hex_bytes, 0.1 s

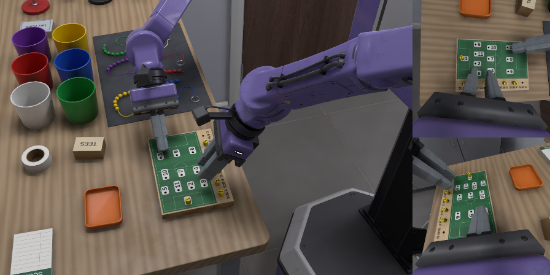R -104 739 669, 18 61 -77, -97 -1 -23, 0. L -12 717 591, -50 87 -3, -6 0 100, 21. Camera 773, -1 73 68, 100 2 0

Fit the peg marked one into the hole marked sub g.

800800800800800800FFF864771845800800800C71
